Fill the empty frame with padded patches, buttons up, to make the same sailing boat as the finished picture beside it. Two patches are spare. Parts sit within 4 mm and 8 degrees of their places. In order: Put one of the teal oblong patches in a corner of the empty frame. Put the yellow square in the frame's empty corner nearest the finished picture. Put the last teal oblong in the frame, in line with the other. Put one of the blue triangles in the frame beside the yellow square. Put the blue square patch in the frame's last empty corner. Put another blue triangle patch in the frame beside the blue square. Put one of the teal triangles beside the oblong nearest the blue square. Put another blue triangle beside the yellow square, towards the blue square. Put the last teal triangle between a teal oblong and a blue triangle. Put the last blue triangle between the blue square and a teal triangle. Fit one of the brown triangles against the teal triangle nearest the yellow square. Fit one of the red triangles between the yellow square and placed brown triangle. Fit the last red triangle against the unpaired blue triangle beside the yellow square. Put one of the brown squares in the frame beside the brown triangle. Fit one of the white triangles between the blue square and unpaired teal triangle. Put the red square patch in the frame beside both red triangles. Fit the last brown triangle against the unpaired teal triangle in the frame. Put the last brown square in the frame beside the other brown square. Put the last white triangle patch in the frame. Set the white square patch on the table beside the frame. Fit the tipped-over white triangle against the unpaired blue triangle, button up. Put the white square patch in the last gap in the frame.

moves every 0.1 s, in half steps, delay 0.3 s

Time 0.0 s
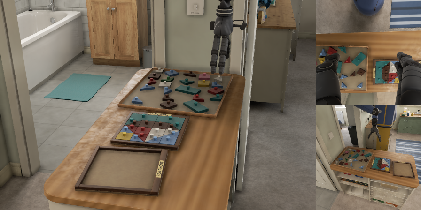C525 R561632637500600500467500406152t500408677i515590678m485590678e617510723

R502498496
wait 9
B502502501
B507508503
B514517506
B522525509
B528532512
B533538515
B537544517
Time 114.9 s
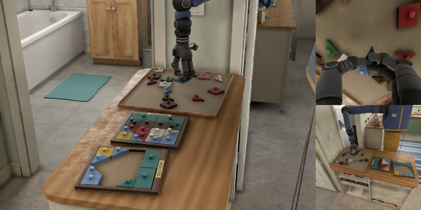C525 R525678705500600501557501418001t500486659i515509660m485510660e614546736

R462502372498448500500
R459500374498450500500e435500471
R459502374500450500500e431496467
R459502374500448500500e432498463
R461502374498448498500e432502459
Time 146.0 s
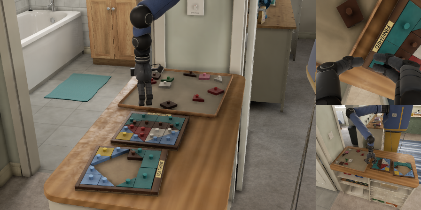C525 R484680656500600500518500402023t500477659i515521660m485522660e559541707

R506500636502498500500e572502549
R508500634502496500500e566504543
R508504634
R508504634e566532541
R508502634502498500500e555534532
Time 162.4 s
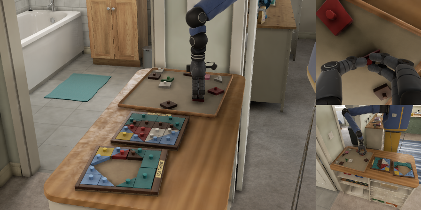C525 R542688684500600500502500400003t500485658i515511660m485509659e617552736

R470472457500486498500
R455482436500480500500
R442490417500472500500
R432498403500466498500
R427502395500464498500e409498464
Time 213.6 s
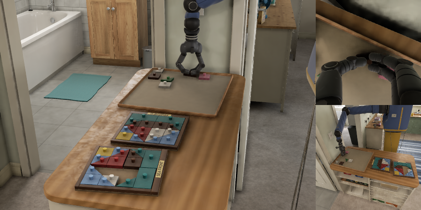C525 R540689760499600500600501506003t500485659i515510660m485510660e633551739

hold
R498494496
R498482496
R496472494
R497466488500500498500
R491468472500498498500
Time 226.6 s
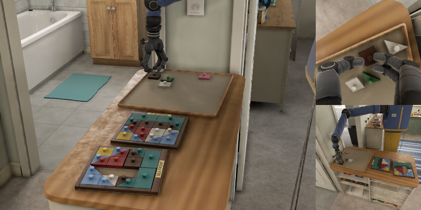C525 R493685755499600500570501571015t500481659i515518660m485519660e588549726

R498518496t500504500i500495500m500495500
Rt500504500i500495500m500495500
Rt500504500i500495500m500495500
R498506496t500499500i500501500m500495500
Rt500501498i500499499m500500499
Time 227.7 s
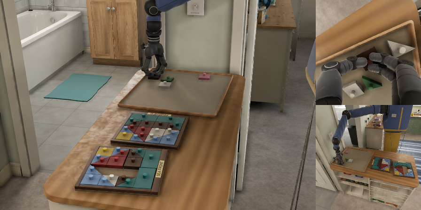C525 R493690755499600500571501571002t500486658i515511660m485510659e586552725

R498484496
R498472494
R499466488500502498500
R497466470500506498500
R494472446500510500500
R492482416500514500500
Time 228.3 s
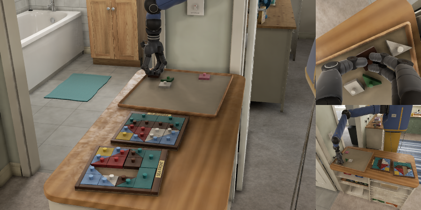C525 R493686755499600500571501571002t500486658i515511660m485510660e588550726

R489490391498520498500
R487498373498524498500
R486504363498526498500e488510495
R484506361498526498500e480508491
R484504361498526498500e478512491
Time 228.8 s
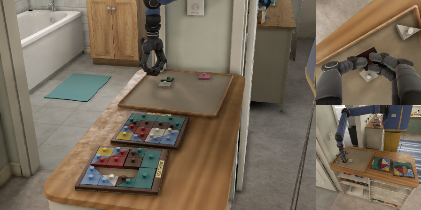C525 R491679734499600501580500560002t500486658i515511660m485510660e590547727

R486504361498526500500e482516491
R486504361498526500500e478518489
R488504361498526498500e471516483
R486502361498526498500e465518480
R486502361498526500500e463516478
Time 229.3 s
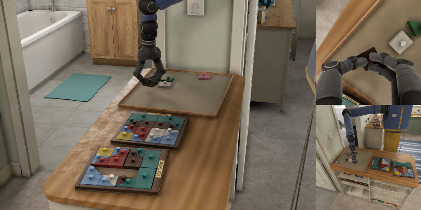C525 R488679697499600501592501539002t500486658i515511660m485510660e580549722

R486504361498526500500e461516474
R486504361498526500500e457520470
R486504361500526498500e456520464
R486504361500526498500e456518462
R486502361498526500500e454516458
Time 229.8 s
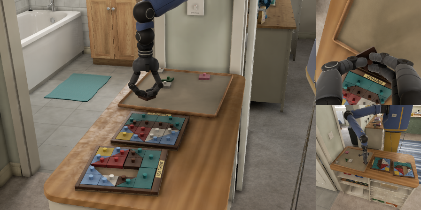C525 R485679659499600500599501515002t500486658i515511660m485510660e563552710

R488504363498526500500e458520458
R484500363498528500500e456516452
R488508361498526498500e449512440
R486502361500526500500e445484432
R486504363500526500500e447490428
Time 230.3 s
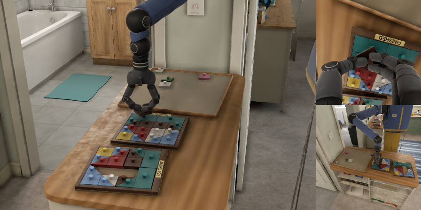C525 R481679621499600500599501490002t500486658i515511660m485510660e543557692

R486504363498526500500e457508434
R486502363498526500500e459504430
R488504363500526500500e458486418
R486502363500526500500e458488410
R486508365498526500500e468508419
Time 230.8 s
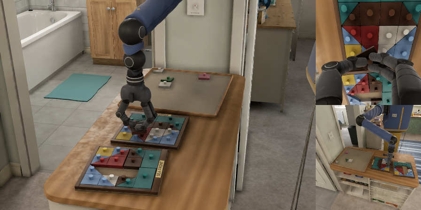C525 R478679583500600500594500465002t500486658i515511660m485510660e525556664

R487510377498524500500
R487508391498520500500
R492512416500514500500e486496449
R493512440500510500500e490472464
R494512464500506502500e496478490
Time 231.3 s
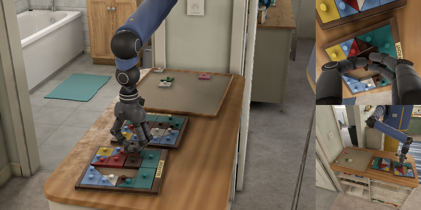C525 R475680548500600500583500444002t500486658i515511660m485510660e514558635

R499514484500504500500
R498512494
R496510498498500500500
hold
hold
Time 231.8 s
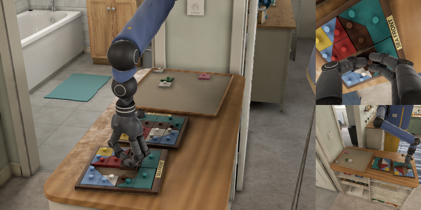C525 R474682536500600501578500437002t500486658i515511660m485510660e511556624

hold
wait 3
R498504500
hold
R496504500
hold
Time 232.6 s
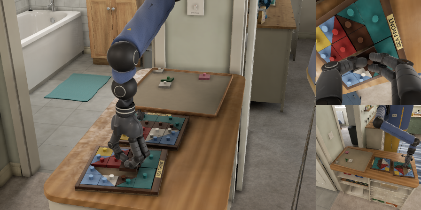C525 R474683536500600500578500438002t500486658i515511660m485510660e511557625

hold
hold
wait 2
R498512498502504500500
R498520498502506500500
R498526498500506500500
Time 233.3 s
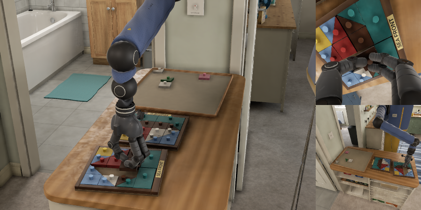C525 R474683537500600500578500438002t500486658i515511660m485510660e511557625

R496528500
R496524500
R498518498
R498514496
R500512496
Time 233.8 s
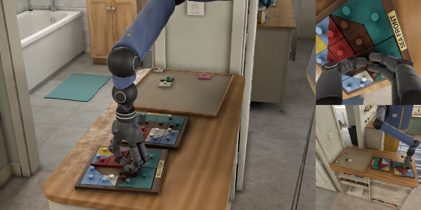C525 R474688537500600500576500435002t500486658i515511660m485510660e512561624

hold
R498508498
hold
hold
R496508498t500502499
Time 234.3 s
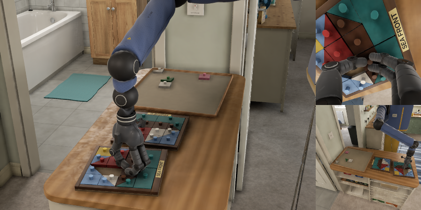C525 R475690536500600500576500435002t500486658i515511660m485510660e512562624

R496510498t500499500i500501500m500502500
Rt500495500i500507500m500508500
R498508500t500492501i500511501m500511501
R498500498t500492501i500511501m500511501
R498488500t500492502i500509501m500509501
R498476502t500496501i500504501m500505501
R498468506t500499500i500501500m500501500
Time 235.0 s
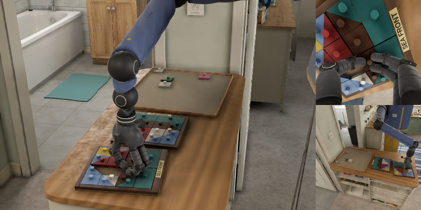C525 R475690536500600500576500435017t500479658i515519660m485519660e512562624

R499470522500504500500t500501499i500499500m500499500
R502474546500508500500
R505484576500512498500t500501500e522474597
R508492600500516498500
R509498616500518498500
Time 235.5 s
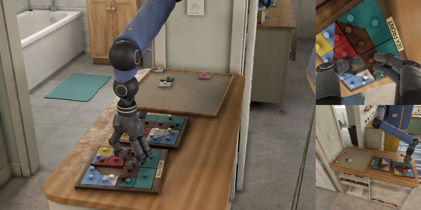C525 R475681542499600500574501433023t500476658i515522660m485522660e513557631

R511502627500520500500
R510504631500520500500e556488635
R512504629500520498500e560486629
R510504629500520498500e567490625
R512506629502522498500e579496626
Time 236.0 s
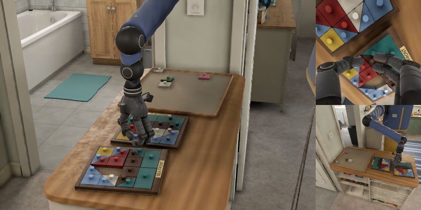C525 R479680574499600500561500421022t500477658i515522660m485522660e523554660

R510502631502522500500e581492622
R510506631500520500500e587494618
R512506631500520498500e587498610
R510498631502520498500e592492602
R512504629502520498500e590494594
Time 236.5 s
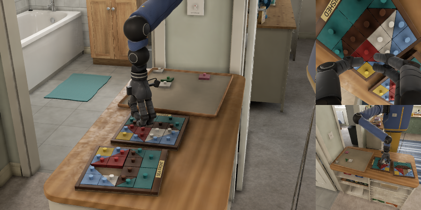C525 R483680610499600500544500410022t500477658i515522660m485522660e539552687

R510504629502520500500e592496590
R510502629500520500500e596496586
R512502629500520500500e597498580
R512502629502522500500e591500572
R512504629502522500500e589504566
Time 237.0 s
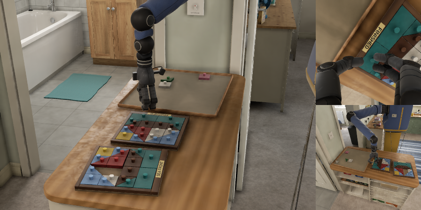C525 R487680647500600500526500404022t500477659i515522660m485522660e559550707

R510502631500520500500e589502560
R510502631500520500500e584502554
R510504631502520500500e576502545
R512504629502520498500
R510500629502520500500
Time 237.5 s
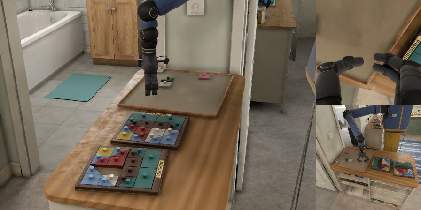C525 R490680683500600499507499400022t500477659i515522660m485522660e578549721

R510500629502520500500
R512502629502522500500e549504524
R512502629502522500500e541504518
R510502629502520500500e529510515
R512502629502520500500e522512511
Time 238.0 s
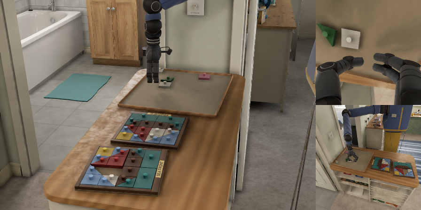C525 R495680719500600500487500401022t500477659i515522660m485522660e591550727

R510502629502520500500
R511502627502520500500
R511506615502518500500
R510508601502516500500
R507510576502514500500
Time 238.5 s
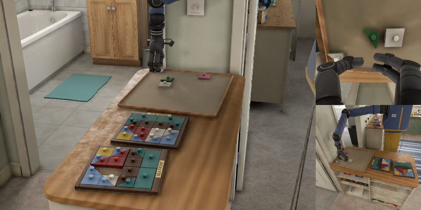C525 R498680752500600499470499405022t500477659i515522660m485522660e595550729

R502508552504510500500
R501510526
R502510510502502500500
R500508500
R498506496
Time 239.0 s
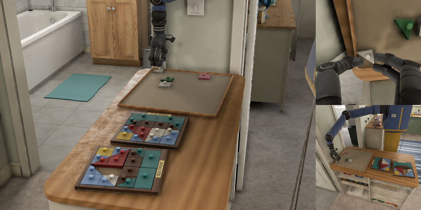C525 R500682776500600500458500409022t500477659i515522660m485522660e592554728

hold
hold
hold
hold
R498512496t500504500i500496500m500496500e476518489
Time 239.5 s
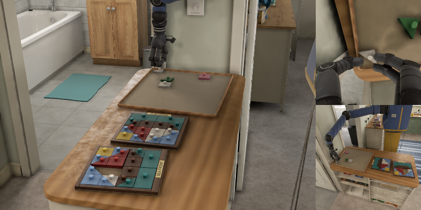C525 R501683776500600500458500409022t500477659i515522660m485522660e592555728

R498522494i500495500m500495500
R496528492t500504500i500495500m500495500
R498532494t500503500i500495500m500495500
R498526494t500503500i500495500m500495500
R500518496t500503500i500495500m500495500
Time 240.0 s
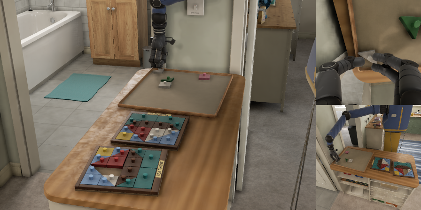C525 R500687776500600500458500409014t500481658i515518660m485518660e590556727

R500508496t500504500i500495500m500495500
Rt500504500i500499500m500495500
Rt500499500i500501500m500495500
Rt500500499i500499499m500500499
Rt500501499i500498499m500500499
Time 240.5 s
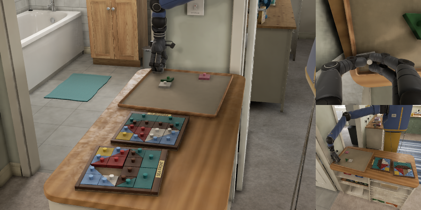C525 R500690775500600500458500409003t500485659i515511660m485511660e589557726

hold
Ri500498500m500499500
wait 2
R500496496
R500486496
R498472494t500502499m500498499
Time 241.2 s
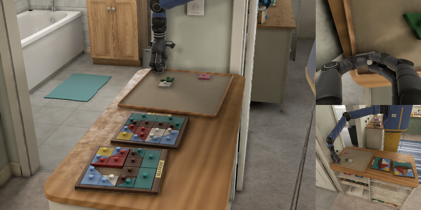C525 R500690775500600500458500409002t500485658i515511659m485510659e589558726

R497464488
R493466470500496498500i500498499
R490472450500490498500
R484482419500484498500
R478490397500480500500e498498500
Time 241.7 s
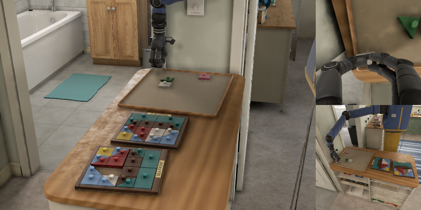C525 R500682773500600500459500409002t500485658i515511660m485509659e592553728

R473498379498478500500e490498498
R470502371498476498500
R470506369498474498500
R468504370498474500500
R472506371498474498500
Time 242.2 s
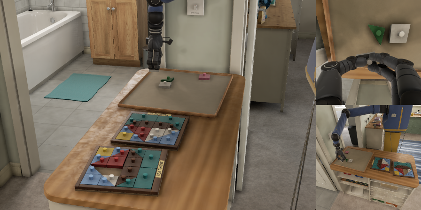C525 R494679745500600501477501403002t500485658i515511660m485509659e592549728

R470504369498474498500
R470504369498474500500e469496485
R472504369498474500500
R470500369500476500500
R472502369500476498500
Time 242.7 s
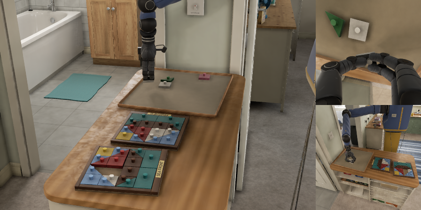C525 R486680710500600501502501400002t500485658i515511660m485509659e582549723

R470502369498474500500
R470502369498474500500
R472504371498474498500e452496464
R470504371500474498500e448494462
R470504371500474500500e452502462
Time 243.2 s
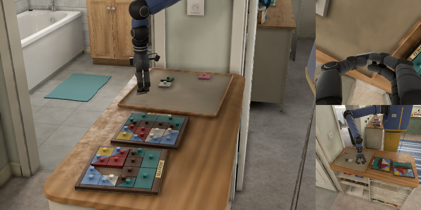C525 R479679675500600501526501403002t500485658i515511660m485509659e566550713

R470502371498474500500e456506462
R470502371498474500500e454504456
R472506371500476500500e452506452
R470502371500476500500e452504448
R470504371498474500500e456504446
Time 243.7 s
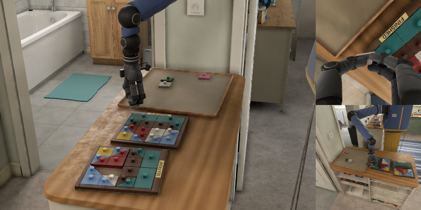C525 R471679639500600501549500413002t500485658i515511660m485509659e547549695

R470504371498474500500e456502442
R472504371500474500500
R472504371500474500500
R470504371500474500500m500499500
R468502370500474502500e463498426
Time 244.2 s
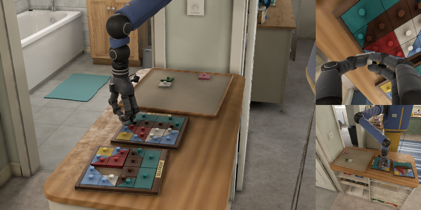C525 R463679604500600501569500427002t500485658i515511660m485509659e529549672

R470504373500474502500e465496424
R470504373500474500500e468500419
R469504375498476500500e473498421
R473508383498478500500e479502427
R476510397500480502500
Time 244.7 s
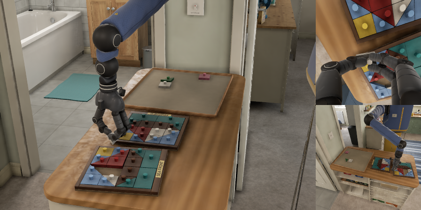C525 R456679569500600501584500446002t500485658i515511660m485509660e515551642

R481512421500484502500
R484514443500488502500
R489516468
R495516486500498500500
R496512496
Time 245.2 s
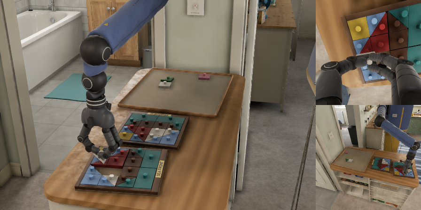C525 R450681544500600500592500461002t500485658i515511660m485509660e510553619

R498508498
hold
hold
hold
hold
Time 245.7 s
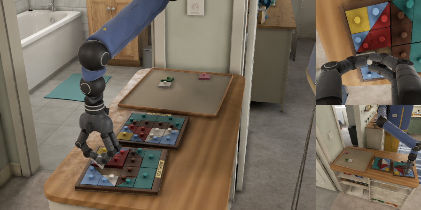C525 R450682542500600500593500462002t500485658i515511660m485509660e510554617

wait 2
R496512498
R496520496500498500500
R496528496
R494528498
R496526500
R496520500
R494516500
